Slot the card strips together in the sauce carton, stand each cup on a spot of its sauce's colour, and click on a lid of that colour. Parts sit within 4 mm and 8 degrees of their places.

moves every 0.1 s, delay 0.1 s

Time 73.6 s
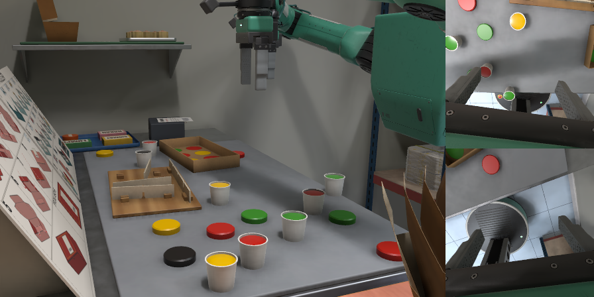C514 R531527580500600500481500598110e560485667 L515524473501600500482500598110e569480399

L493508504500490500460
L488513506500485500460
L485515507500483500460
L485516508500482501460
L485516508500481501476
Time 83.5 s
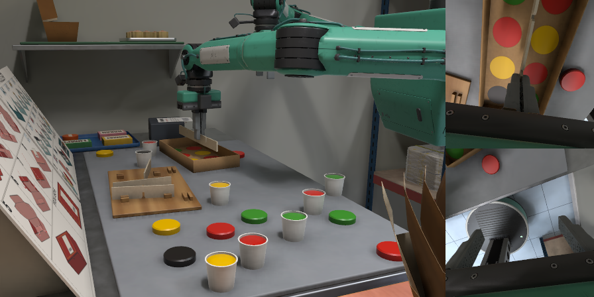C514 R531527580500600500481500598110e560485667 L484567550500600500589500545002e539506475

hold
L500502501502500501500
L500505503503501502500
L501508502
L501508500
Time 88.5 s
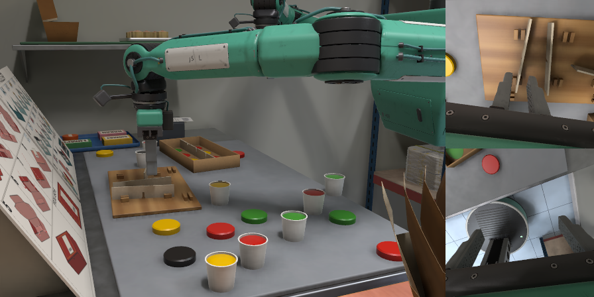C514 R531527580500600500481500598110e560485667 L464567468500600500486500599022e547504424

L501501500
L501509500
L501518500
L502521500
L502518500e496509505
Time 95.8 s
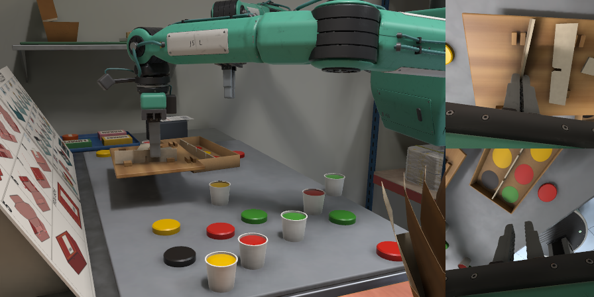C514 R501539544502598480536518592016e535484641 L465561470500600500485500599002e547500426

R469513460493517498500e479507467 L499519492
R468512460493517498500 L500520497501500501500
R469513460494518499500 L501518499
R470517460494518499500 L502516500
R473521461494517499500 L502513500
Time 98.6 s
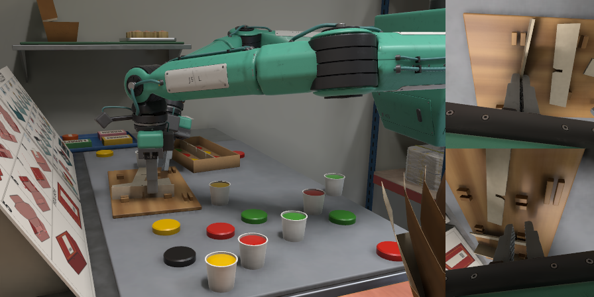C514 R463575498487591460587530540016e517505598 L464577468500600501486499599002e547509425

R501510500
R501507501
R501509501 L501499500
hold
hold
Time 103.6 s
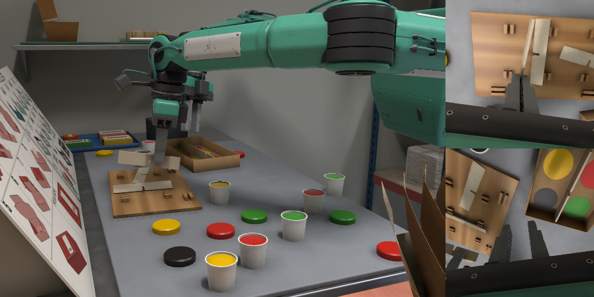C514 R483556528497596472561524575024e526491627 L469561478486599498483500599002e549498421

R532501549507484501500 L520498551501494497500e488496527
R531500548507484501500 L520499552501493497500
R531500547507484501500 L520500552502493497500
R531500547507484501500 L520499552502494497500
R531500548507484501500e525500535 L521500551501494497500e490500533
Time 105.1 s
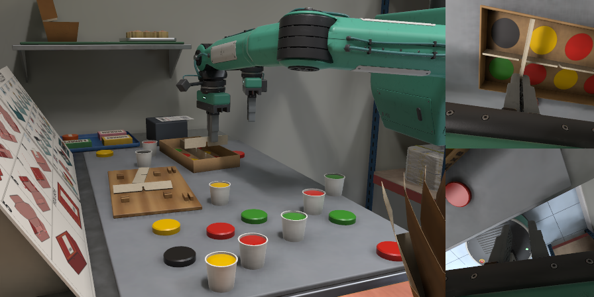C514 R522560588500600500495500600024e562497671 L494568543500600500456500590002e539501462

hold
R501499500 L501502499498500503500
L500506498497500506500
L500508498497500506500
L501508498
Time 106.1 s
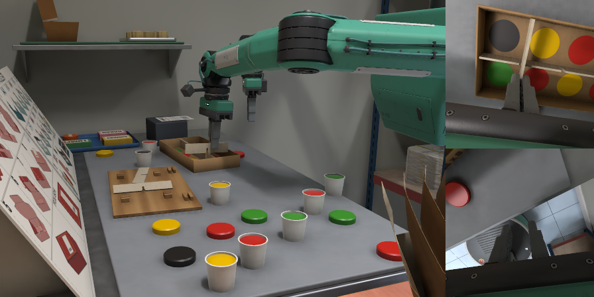C514 R522560588500600500496500600024e562497671 L494573543496600498456500590002e539503462

L500508499503500496500
L500509499501500497500
L500511499
L501511499
L502511499e500505502
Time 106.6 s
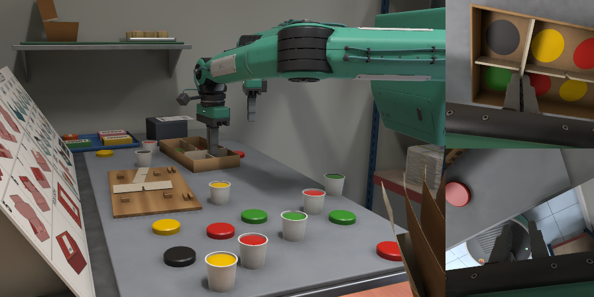C514 R522560588500600500495500600024e562497671 L493577542500600499456501590002e539506462

L501507499
hold
L501503499500500500500
hold
L501499499
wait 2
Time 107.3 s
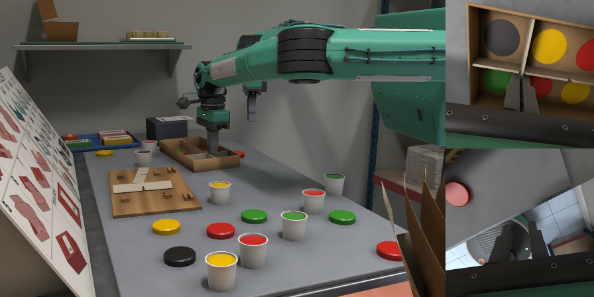C514 R521561588500600500496500600024e562497671 L493578542500600500456500590002e539507462

hold
L501499499500500500520
hold
hold
hold
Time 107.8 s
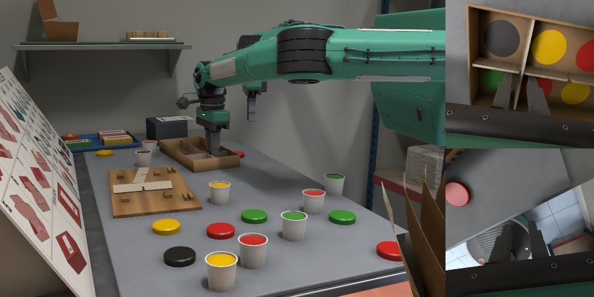C514 R521560588500600500496500600024e562497671 L493578542500600500456500590022e539507462

hold
L502492500
L502483499500500500526
L498472494
L494465487500501500500
L486468474500502501500
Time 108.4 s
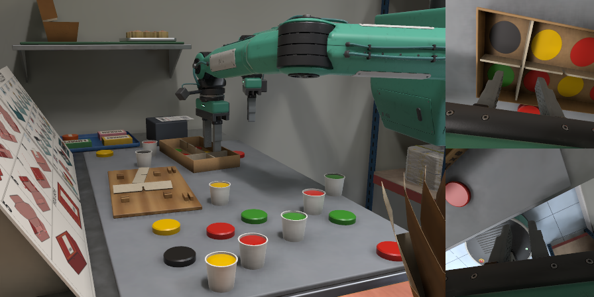C514 R521560588500600500496500600024e562497671 L493570541501600500456500590048e539504461

L479477463500503500500e503489481
L474487454500504500500e503495478
L472494452500504500500e503501479
L473499452500504500500e503504481
L472500451500504500500e503503484
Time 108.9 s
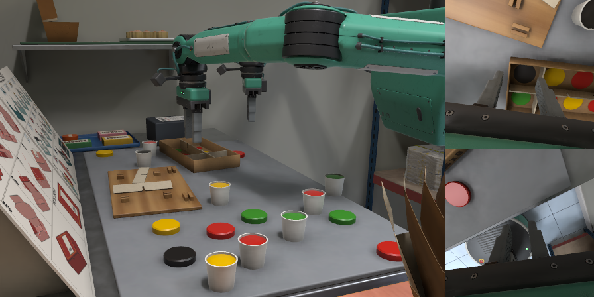C514 R521560588500600500496500600024e562497671 L480562521500600500461500592048e540499451

L473499451500504500500
L473499451500504500500
L473499452500503501500
L473499452500503501500
L474502453499504500500
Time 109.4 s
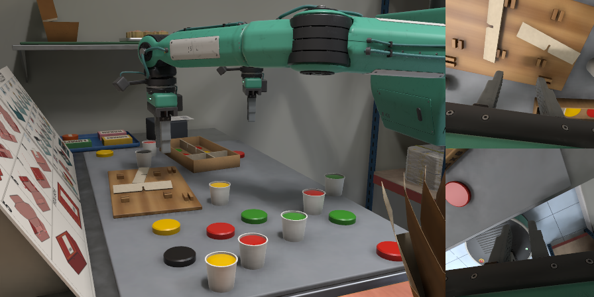C514 R521560588500600500496500600024e562497671 L463562494500600500468500595048e542502442

L475507455499504500500
L481513465500503501500
L487516475500502501500
L494512487
hold
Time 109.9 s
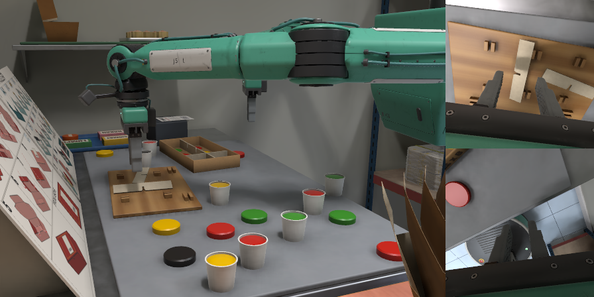C514 R521560588500600500496500600024e562497671 L453569478501600500473500596048e541508445

L501499500
hold
hold
L501507499
L501517499e498508507
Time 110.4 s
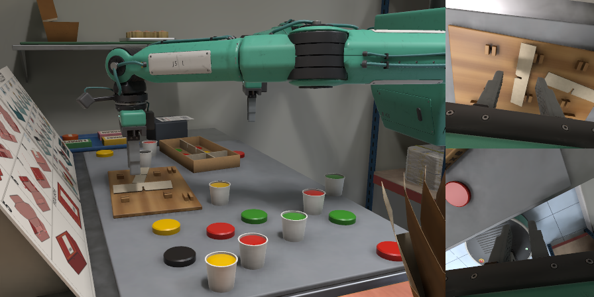C514 R522560588500600500496500600024e562497671 L453570478500600500473500596048e541508445

L501522499
L501520499
L502515499
L502509499
L502504499
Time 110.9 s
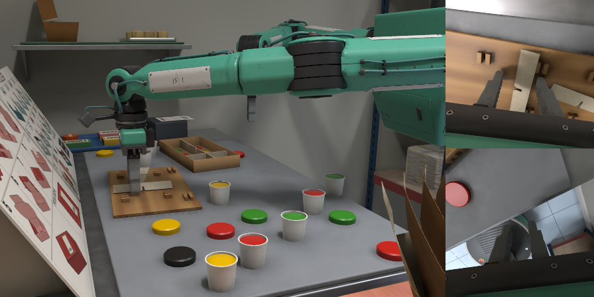C514 R521560588500600500496500600024e562497671 L453579478500600500473500596048e541512446

hold
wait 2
L502501499
L502504499
L502504500
L502499499
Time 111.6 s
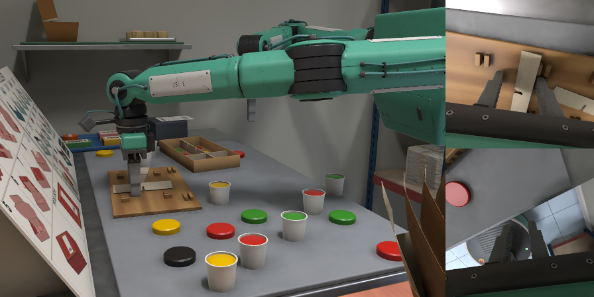C514 R522560588500600500496500600024e562497671 L453580478500600500473500596048e541513446

hold
hold
L501499500
hold
hold
hold
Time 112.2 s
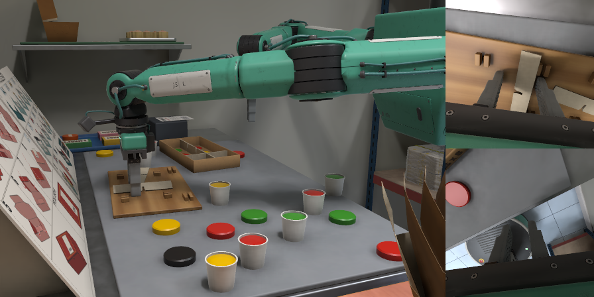C514 R521560588500600500496500600024e562497671 L453580478500600500473500596048e541513446

hold
L502498499500500500485
hold
hold
hold
L501499500500500501488
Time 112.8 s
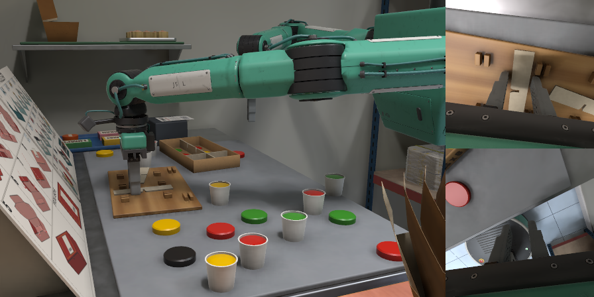C514 R521560588500600500496500600024e562497671 L453580478500600500473500596033e541513446

hold
hold
L502499499
L502499499500500500494
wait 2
R501485498496499500500 L502492499
R500471495491498499500 L502483500501500500500
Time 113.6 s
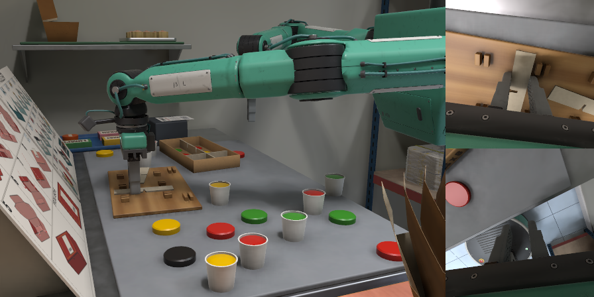C514 R521560588500600500496500600024e562497671 L453580478500600500473500596025e541513446

R496459489486498498500 L502470501503500501500
R490456483484498498500 L502461502505500501500
R481463472483497498500 L503453504509501502500
R474474463482496497500e480491485 L504450510513501503500e504481483
R468486457482497497500 L509453521516501504500e508484478
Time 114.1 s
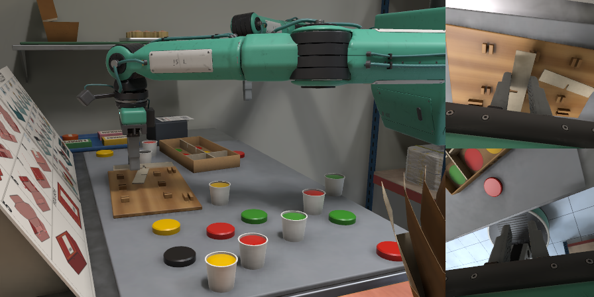C514 R515541579504596473491527596024e562494671 L454562479497600509474490596025e542504438

R466493456482497498500 L516462533516501503500e508491480
R466498456482497498500 L521476543516501503500e506503482
R466498456482497498500 L524488549516501504500e504509484
R468500457483497498500 L525496551516501504500e506515485
R470502459484498499500 L525498551516501504500e503518490
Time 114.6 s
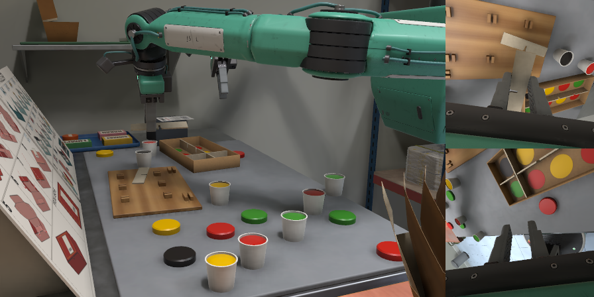C514 R497538557511583445488556582024e547495659 L463548499491593536477463590025e546504428

R476504466486498499500 L525498552517502503500e502520494
R483505476489499499500 L525497551517502504500e501520497
R492505488 L525500549516501504500e501522498
R497500495498500501500 L523500546515501504500
L520505536512501502500
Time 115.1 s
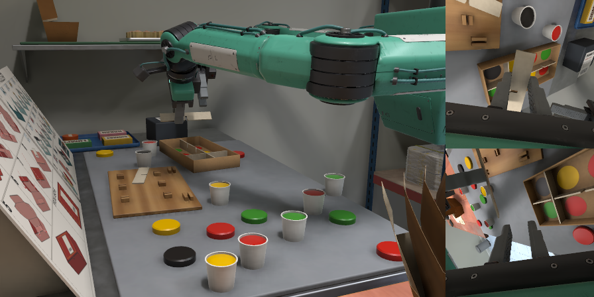C514 R487540545515571431487570570024e541500653 L474547523487580559481440577025e547512425

L514506527509501502500
L508504514505500501500
hold
hold
L501499499
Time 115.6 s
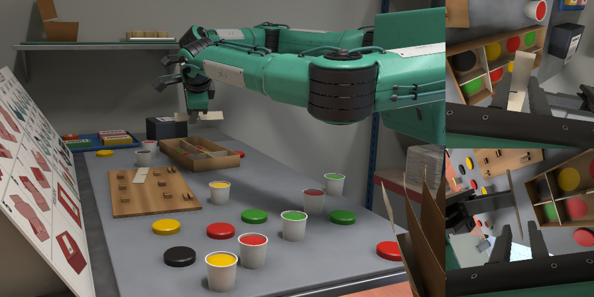C514 R487540544514571431487571570024e541500653 L480549535486571569483429569025e547519425

hold
hold
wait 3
R504506490500499500500
R506512482
R506515479500499499500
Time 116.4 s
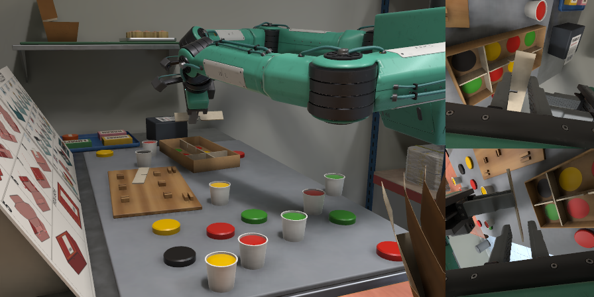C514 R488543541515571431486571569024e539501651 L480549535486571569483429569025e547518426

R505514483
R504510488
R504507493
hold
hold
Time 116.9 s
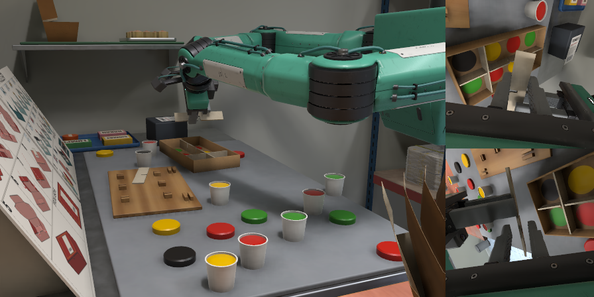C514 R489548536515571431486571569024e537503648 L480549535486571569483429569025e547518426

R501499499
R501499499500500501476
hold
R501499499500500500500
hold
hold
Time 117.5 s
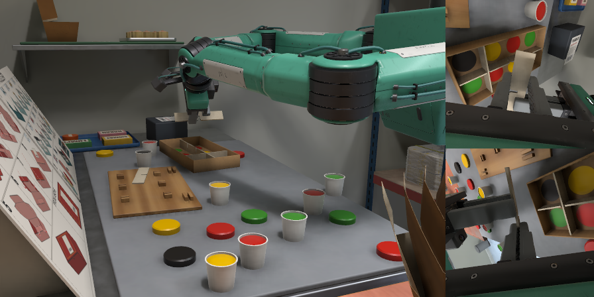C514 R489548535515571431486571569002e537503648 L480549535486571569483429569025e547518426

hold
L502499500500500501513
hold
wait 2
L499495492
L497489481
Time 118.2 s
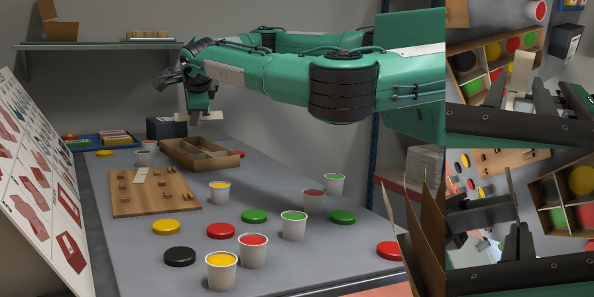C514 R489548535515571431486571569002e537503648 L480549535486571569484429569038e548518425

R500500504501500501500 L494487474499497498500
R497503513503499501500 L491493475497492495497
R495505521506498502500 L488499481495487493500e499486500
R493507525511496504500 L487503485494484492500e497484504
R493507524515495506500e498495497 L487504486493483492500e496483506
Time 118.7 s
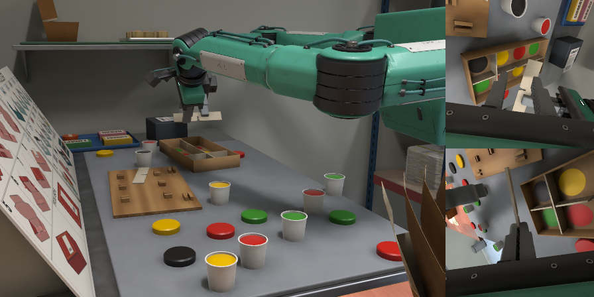C514 R488550542515575435483566573002e538502650 L475547524482575563470435569035e548512422

R494507523517495506500e496484492 L488506485493484492500e495486507
R494507523517495506500 L488505486494484492500
R493505524517494506500 L488506486494483492500
R493507524516494506500 L488506487493483492500
R493507524516495506500 L488506487493484492500
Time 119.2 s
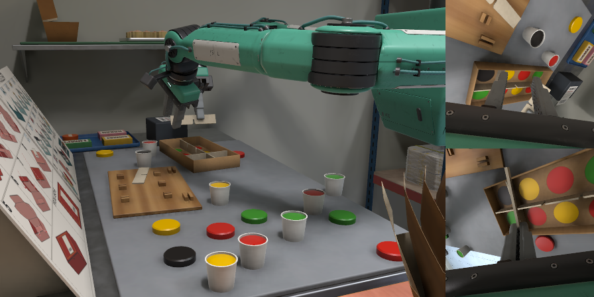C514 R484554554512591461470541586002e537495647 L468550517478585548441449563035e546506426

R494509524516495506500 L488506486493484492500
R494509523517494506500 L489506486494484492500
R494511520516494506500 L489505486494483492500
R495513517515495506500e494492489 L489505487494483492500e493492522
R497515513512496505500 L489506487493484492500
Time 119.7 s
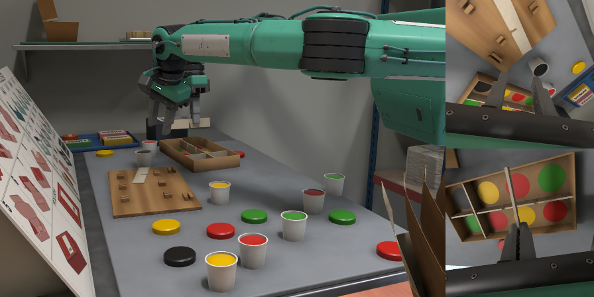C514 R480559565505599487459514590002e536492645 L462553511479592532420465549035e544503433

R498514508508498503500 L490507487493484492500
R500512504505499501500 L491508487493484492500
L491509488494484492500
L492510488494484492500
L494512489493484492500
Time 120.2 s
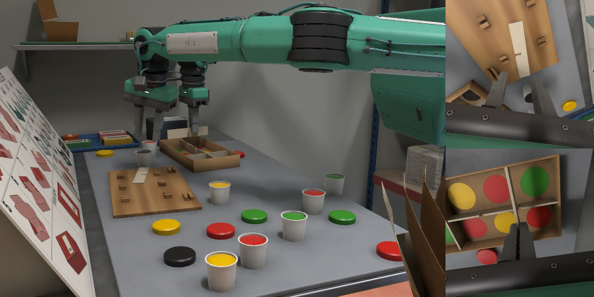C514 R479566570501600500455500589002e534491642 L455558505488598514404485523035e541501448

R501499499 L496513491493484492500
L497514493493484493500
L499515494495487494500
L501515496497491496500
L501512497498495498500
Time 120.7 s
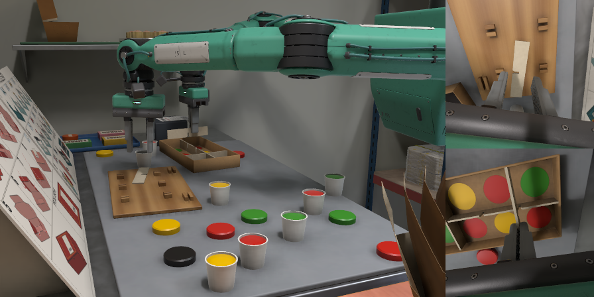C514 R479566570501600500455500589002e534491642 L452565501498600502400498500035e539505461

L502506498
hold
hold
hold
hold
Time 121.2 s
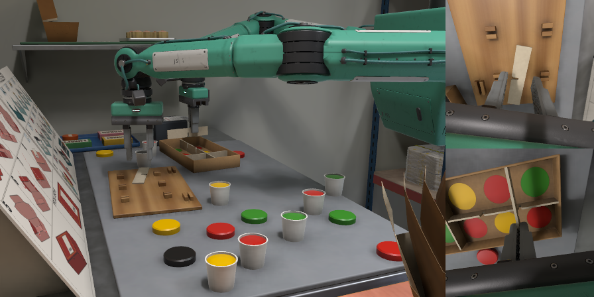C514 R479566569501600500455500589002e534491642 L452569501500600500400500495035e539507465

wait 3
R501503501498500504500 L502509499
R500508502496499507500 L502520500
R500510502497499506500 L502524500500499500500
R501508500 L502520500
R503505500 L502515499
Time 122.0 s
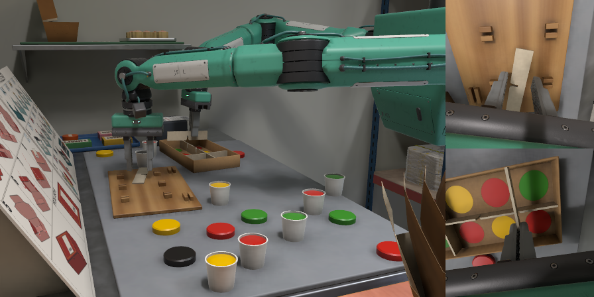C514 R478569570493600496455500589002e536493645 L452577501500600500400500494035e539512466

R504503500 L503510499500500500486
R503502500501500498500
R502504500502500497500 L502500500
R500506499502500496500
R500508499502500496500
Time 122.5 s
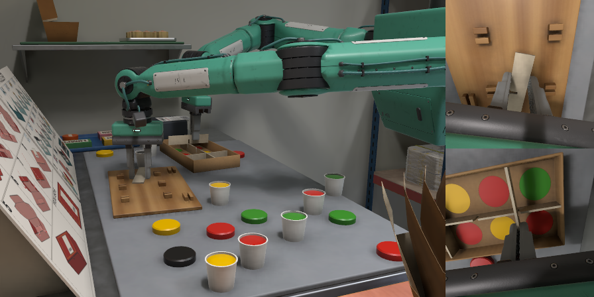C514 R479572570497600498455500589002e535494644 L452580501500600500400500495025e539514468

R500509499502500497500 L503499498500500500494
R501510499
R501511499
R501511499
R501507499
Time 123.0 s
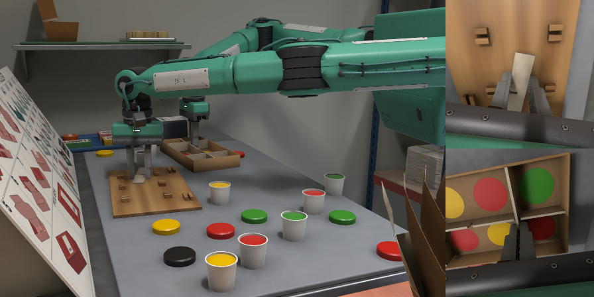C514 R479577570500600500455500589002e533497642 L452580501500600500400500495025e539514468

hold
hold
R501499499
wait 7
R501499499500500500520
hold
hold
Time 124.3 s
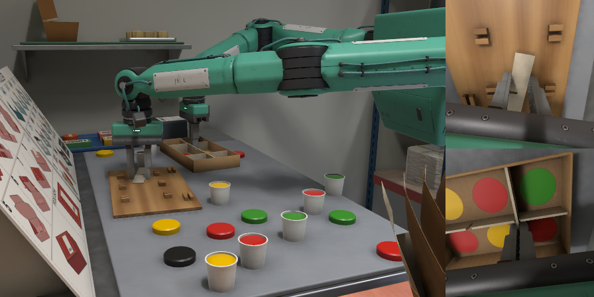C514 R479577570500600500455500589019e533497642 L452580501500600500400500495025e539514468

hold
R501497500 L503497499
R501489500 L503491499
R502479500 L502482499500501501500
R502467498497500499503 L503471500501503502500
R503458497494500496500 L503463500502506503500
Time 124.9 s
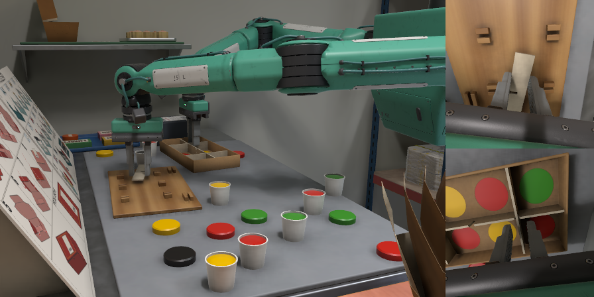C514 R479572570500600500455500589023e534494643 L452576501499600500400499496025e539511464

R504452495489499493500 L503457500503510506500
R506451492485498491500e507493508 L504457501504514508500
R511453485483498490500 L509457502505515509500e505475465
R517456477483499490500 L516461504505516508500
R525469468483499490500 L526469505505516508500
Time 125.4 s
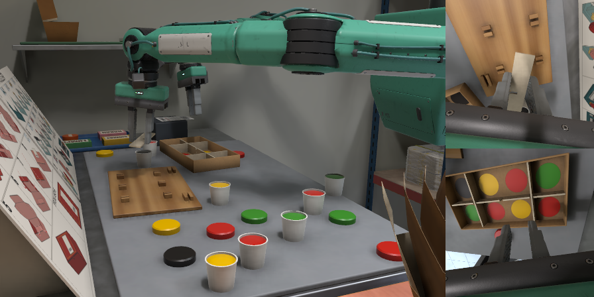C514 R482548566514596476454528585025e538491647 L454554502488599507402487516025e541498446

R530481462483498490500 L534479506505516509500
R534490457483498490500e496511498 L540488507505516509500
R535494456483498490500e495510496 L542495508505516508500
R535496456483498490500 L543498509505516508500
R534498458483498490500 L543500508505516508500
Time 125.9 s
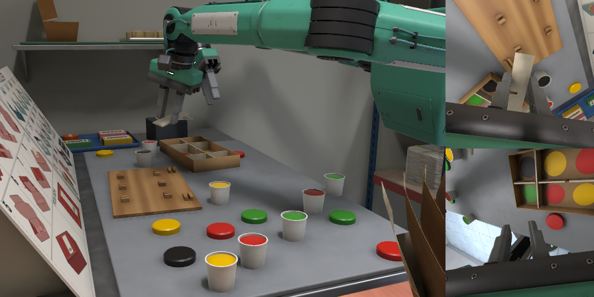C514 R498540545531581450460559570025e537496647 L472546505476595521414469541025e549496423

R533498459483499491500 L543499508505516508500e515506470
R531500461484499491500 L543500508504516509500e516507471
R526502468487499493500 L543499509504516509500e516508473
R519504477491499494500 L543501508505516508500e516509475
R510503488495499497500 L541501508505516508500
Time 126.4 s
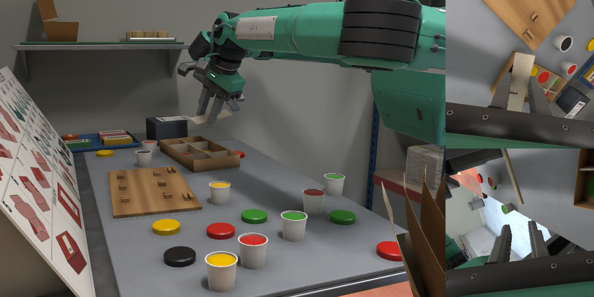C514 R512540526543560432468580551025e534506645 L494546510469588536435453560025e558499407

R504501496498500499500 L539503508504515508500
L531505506503512506500
L523507504502509504500
L512504502502505502500
hold
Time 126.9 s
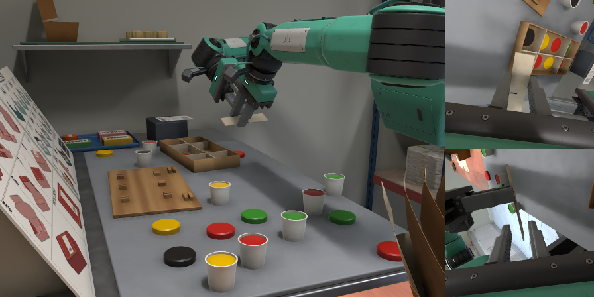C514 R514541525544557431470582548025e534507645 L510549513469582548455443569025e563504400

L501500500500500500500
hold
R503500498 L501499500
R508505492
R512510486500499500500
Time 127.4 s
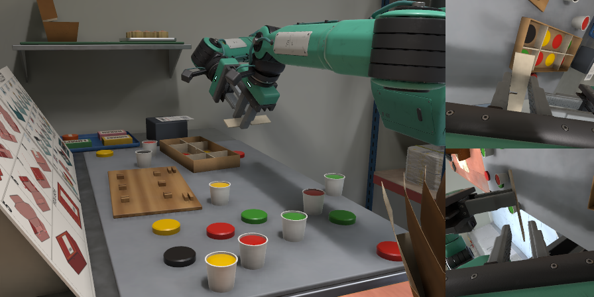C514 R514541524544557431470582548025e533507644 L511549513469582549456443569025e563504400

R513511484
R511510486
R508507489
R506505493
hold
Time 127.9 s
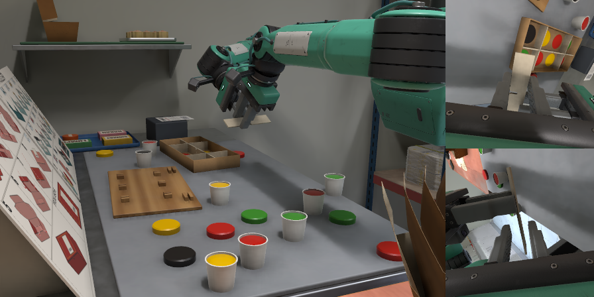C514 R519546517545557431470582548025e531510640 L511549513469582549456443569025e563504400

hold
R501499500500500500475
hold
hold
hold
